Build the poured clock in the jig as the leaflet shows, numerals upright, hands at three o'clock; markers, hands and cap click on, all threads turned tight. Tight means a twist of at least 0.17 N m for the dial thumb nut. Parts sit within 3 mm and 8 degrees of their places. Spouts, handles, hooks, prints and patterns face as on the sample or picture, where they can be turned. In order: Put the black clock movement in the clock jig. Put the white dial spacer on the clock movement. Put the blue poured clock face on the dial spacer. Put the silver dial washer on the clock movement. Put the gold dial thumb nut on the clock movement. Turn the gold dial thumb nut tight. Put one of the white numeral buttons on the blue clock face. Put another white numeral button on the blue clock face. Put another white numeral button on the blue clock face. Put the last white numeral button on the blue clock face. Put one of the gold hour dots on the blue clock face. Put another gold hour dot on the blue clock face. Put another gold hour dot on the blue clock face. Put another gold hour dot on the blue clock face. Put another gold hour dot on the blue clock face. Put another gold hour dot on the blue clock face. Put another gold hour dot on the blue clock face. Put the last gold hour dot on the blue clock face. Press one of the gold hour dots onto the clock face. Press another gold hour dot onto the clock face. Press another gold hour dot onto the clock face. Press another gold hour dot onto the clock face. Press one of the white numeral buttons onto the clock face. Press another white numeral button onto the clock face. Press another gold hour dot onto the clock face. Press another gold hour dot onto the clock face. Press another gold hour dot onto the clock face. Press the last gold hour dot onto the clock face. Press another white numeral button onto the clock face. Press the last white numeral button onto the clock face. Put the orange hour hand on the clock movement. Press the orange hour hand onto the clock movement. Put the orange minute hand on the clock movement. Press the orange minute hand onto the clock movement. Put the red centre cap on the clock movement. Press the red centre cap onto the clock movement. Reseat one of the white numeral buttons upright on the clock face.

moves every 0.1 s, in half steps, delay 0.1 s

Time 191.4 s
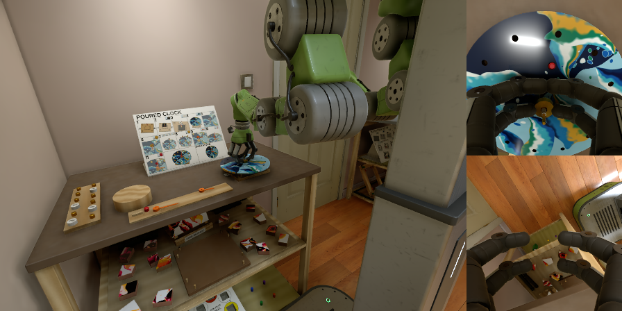C520 R627574501500600500501500400030t518477631i518523631m482523631r482477631e620530427 L505586460496600506579500561000t518508624i518496624m482483630r482517630e528526382

Re500496500 L504498499500522500500t500506506i500490507m500503501r500497501e498520502
Re500496500 L506498501500538500500t500506505i500490506e499528504
L508498501500554500500m500504501r500496501
L510500500500572500500m500505499
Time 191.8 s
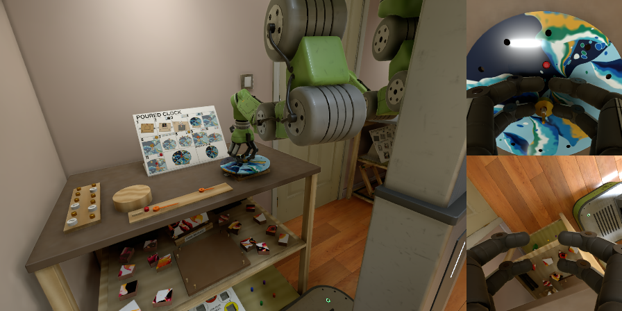C520 R627574501500600500501500400030t518477631i518523631m482523631r482477631e620529427 L506586460496600506586500552004t518512629i518492628m482483631r482517631e528529382

L512502500500590500500m500506498r500494499
L514502498500598500500m500507497r500494498
L515502494500600500500r500493497
Re500498500 L515500492500602500500m500508497e498518502
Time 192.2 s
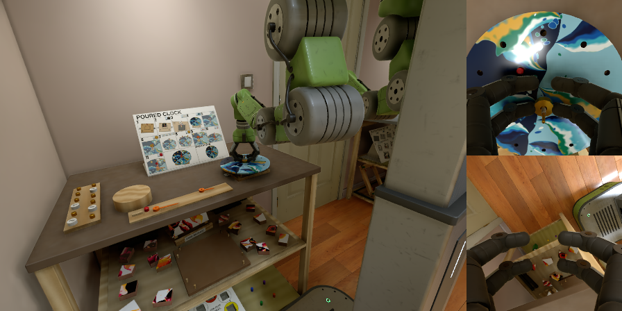C520 R627574501500600500501500400030t518477631i518523631m482523631r482477631e620529427 L509585461501600507599500487013t518514630i518486630m482482632r482517632e528532382

L513502490500604498500m500508496r500493497
L510502486500602500500m500509496r500492497
L510500484500602500500m500509496
L508500483500602500500m500510496r500491496
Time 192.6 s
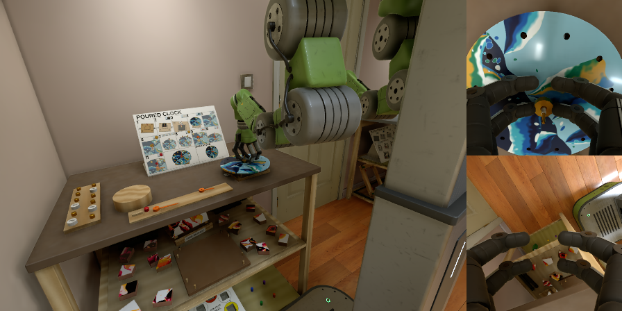C520 R627574501500600500501500400030t518477631i518523631m482523631r482477631e620529427 L512586459505600505562500421013t518515630i518486630m482483632r482517632e528535382

L504500483500602500500m500511495
L501500482500602500500r500491496e499514504
Re500504502 L499500482500602500500r500490495e499518504
L496500484500594500500m500512494e499512504
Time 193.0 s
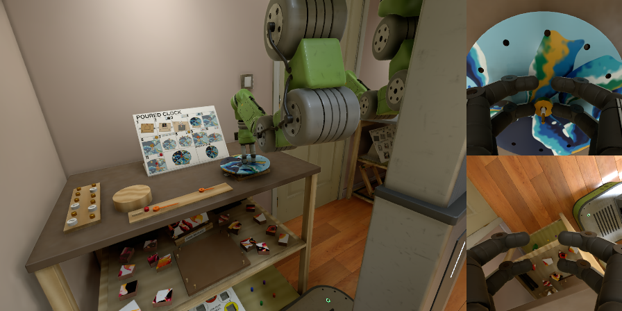C520 R627574501500600500501500400030t518477631i518523631m482523631r482477631e620529427 L513586456507600500490500401013t518515630i518486630m482482632r482517632e528537382

Re500498502 L494500487498580500500m500513494e499510504
L494500489498564500500r500489494
L497500492500548500500m500514493
L497498494500530500500r500488494
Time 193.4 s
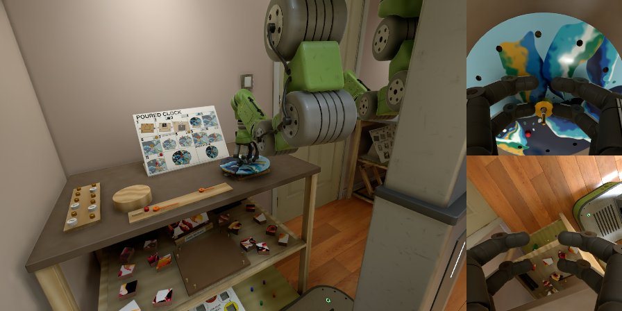C520 R627574501500600500501500400030t518477631i518523631m482523631r482477631e620529427 L512586453505600495435500424013t518515630i518486630m482482632r482517632e528540383

Lm500514493r500487494
Lm500514493
hold
Lm500515492r500486494
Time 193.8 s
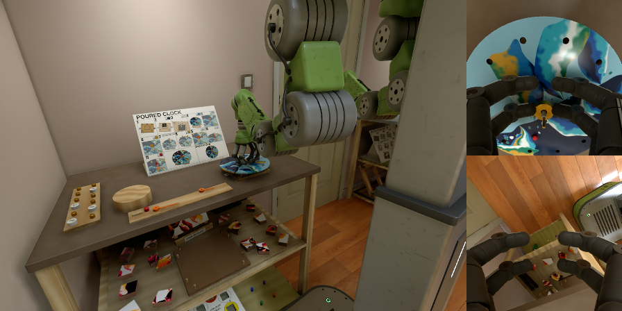C520 R627574501500600500501500400030t518477631i518523631m482523631r482477631e620529427 L512586452505600494425500434013t518515630i518486630m482483631r482517631e528540383

L496498501500510500500
L494498499500528500500m500516492r500485493e500494500
L493498497502542500500
Re500502500 L493500497502546500500m500516491e500492498
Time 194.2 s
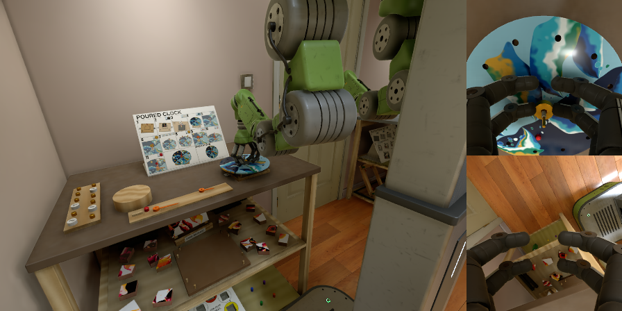C520 R627574501500600500501500400030t518477631i518523631m482523631r482477631e620529427 L511586452504600494416500445013t518515630i518486630m482483631r482517631e528540383

L494500499500536500500m500516491r500484492
Lm500516491r500483492
L500498498m500517491
Lr500482491
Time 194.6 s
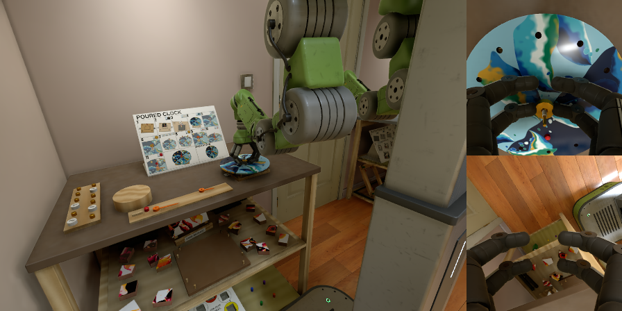C520 R627574501500600500501500400030t518477631i518523631m482523631r482477631e620529427 L510586452503600493407500463013t518515630i518486630m482484631r482517632e528539383

hold
Lm500506497r500493497
Lt500495497i500508496m500511494r500489494
Lt500488493i500518489m500520488r500479487
Lt500482488i500526481m500529479r500470478
Li500521484m500531477r500469477
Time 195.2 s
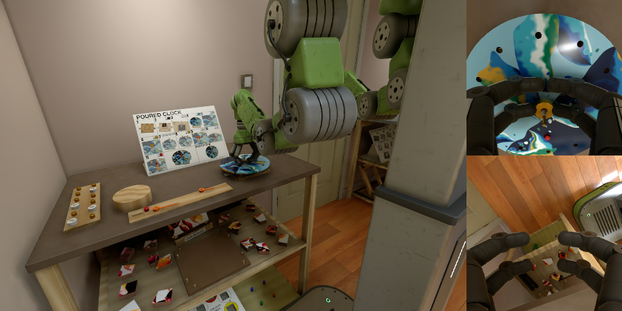C520 R627574501500600500501500400030t518477631i518523631m482523631r482477631e620529427 L510586452503600493407500463000t518508627i518495625m482484631r482517631e528539383

Lt501491495i500515490m500528481r500472481
Lt501495498i500510494m500523486r500477486
Lt501499499i500504497m500517490r500482490
L498498498500512500500t500504501i500498500m500511494r500488494
L495498497500530500500t500506504i500491505m500505500r500494500
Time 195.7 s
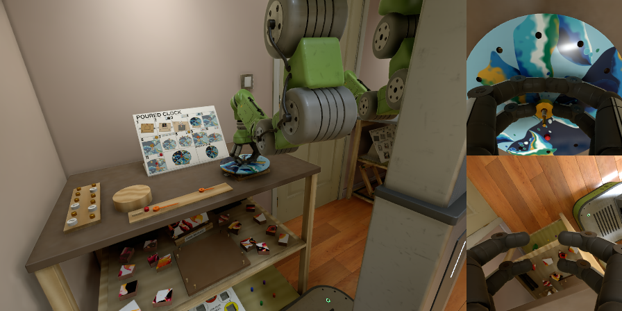C520 R627574501500600500501500400030t518477631i518523631m482523631r482477631e620529427 L510586452503600493407500463000t519507627i518496626m482484631r482517631e528539383

L493498497500542500500m500506500r500493499
L493498497500548500500i500494504m500507499r500492499
L495500497500538500500t500508501i500491501m500501498r500499497
Lt500513501i500487500m500494497r500505497
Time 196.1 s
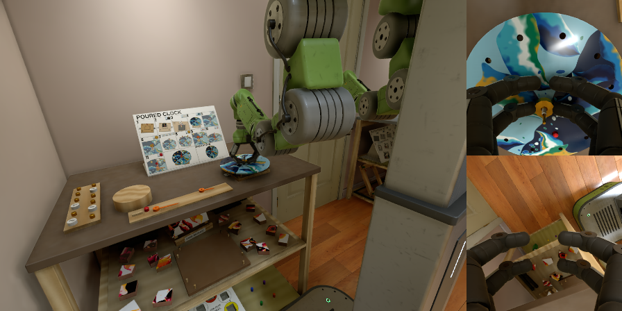C520 R627574501500600500501500400030t518477631i518523631m482523631r482477631e620529427 L509585452501600493401500490009t519513630i518488631m482483633r482518633e527540383

Lm500493496r500506496
Lm500493497r500506497
L500500498t500502500i500497500m500496500r500504500
hold
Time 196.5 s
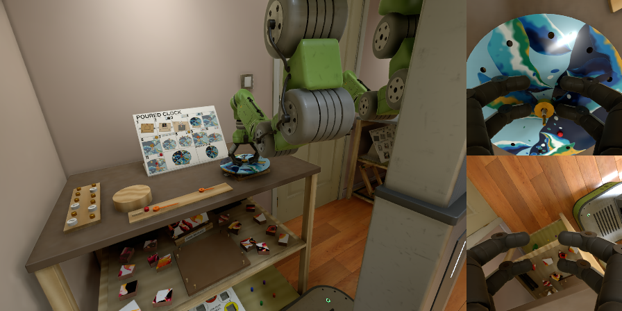C520 R627574501500600500501500400030t518477631i518523631m482523631r482477631e620529427 L508586452501600493400500497032t519524631i518477631m482478630r482522630e527541384

hold
hold
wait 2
L500486498e500482498
Re500496500 L497472496e500468498
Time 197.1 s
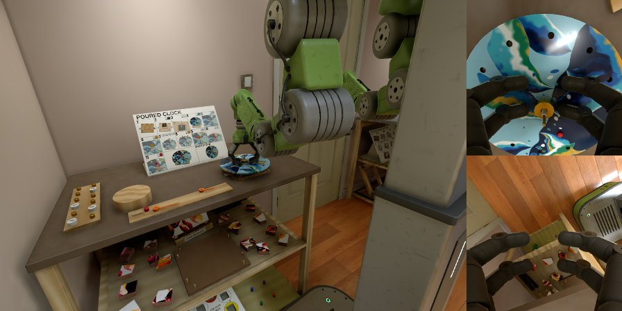C520 R627574501500600500501500400030t518477631i518523631m482523631r482477631e620529427 L508586452500600493400500497034t519525631i518475631m482475630r482525630e527541383

L491462491
L477462483498500500500t500499500i500501500m500501501r500499501
L447474470496498501500
L421494455494496501500m500501500r500499500
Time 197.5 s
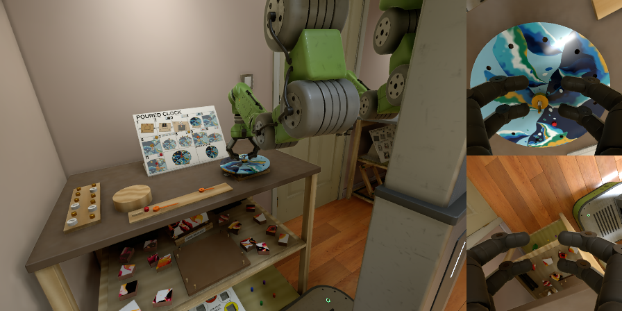C520 R627574501500600500501500400030t518477631i518523631m482523631r482477631e620529427 L506579450500600493400500497034t519525631i518475631m482475630r482525630e527534383

L407504449494494499500
L407504447494494499500
L407502447494496501500
L407502447494498503500
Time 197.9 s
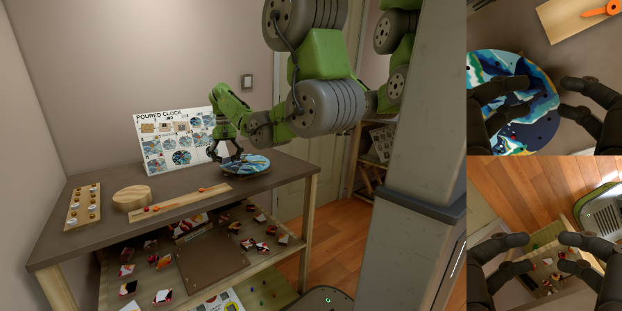C520 R627574501500600500501500400030t518477631i518523631m482523631r482477631e620529427 L487578440502599488400501493032t519524631i518476631m482476630r482524631e522533381

L407502447494500501500
L407500449494502501500
L408498451494504501500
L408496451494506503500
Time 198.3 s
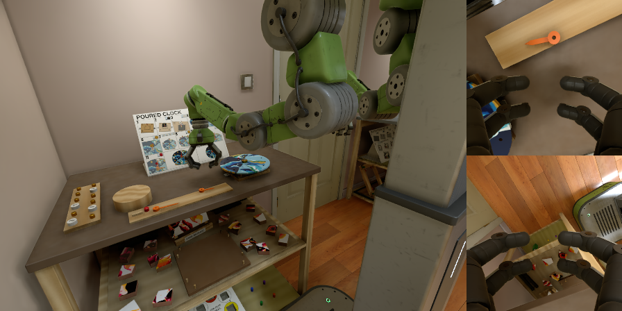C520 R627574501500600500501500400030t518477631i518523631m482523631r482477631e620529427 L467579429502599484400501493032t519524631i518476631m482476630r482524630e515534382

L405496449494508503500
L407496449494510503500
L408496451494512503500
L408496451494512503500
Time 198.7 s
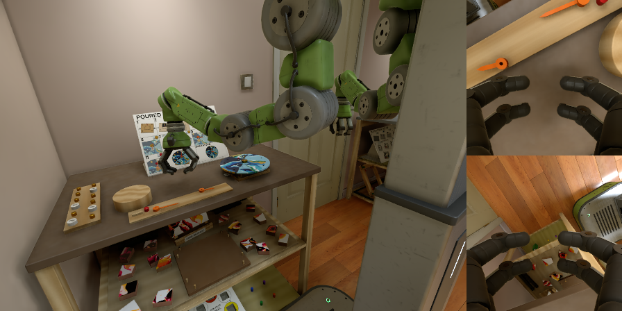C520 R627574501500600500501500400030t518477631i518523631m482523631r482477631e620529426 L447579418501598480400501498032t519524631i518476631m482476630r482524630e505534383

L408498451494512503500
L408498451494514503500
L408500451494516503500
L407500449494518503500
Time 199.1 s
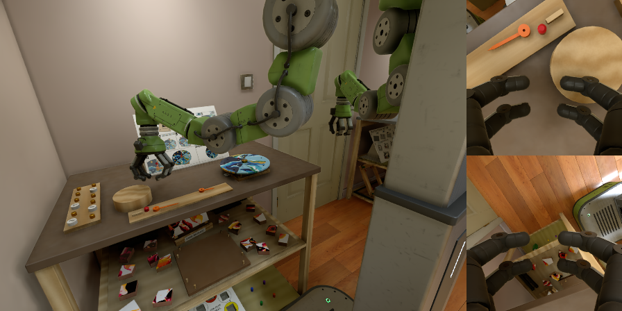C520 R627574501500600500501500400030t518477631i518523631m482523631r482477631e620529426 L427579407499597476400501508032t519524631i518476631m482476630r482524630e492535384

L407502449494520503500
L408504451495520505500
L410504451493522505500
L410504451493522505500
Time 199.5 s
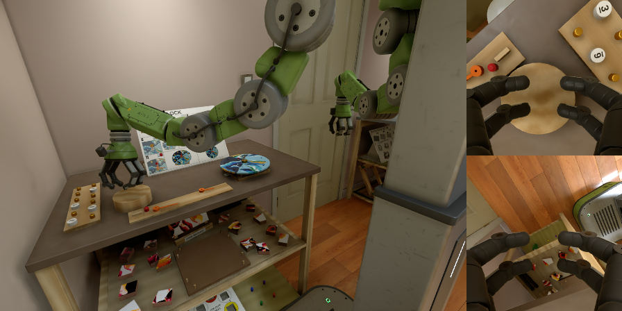C520 R627574501500600500501500400030t518477631i518523631m482523631r482477631e620529426 L406580396496596472402502521032t519524631i518476631m482476630r482524630e479532383

L414504454495522505500
L423506459495520507500
L449510473497514507500
L476514487499508504500
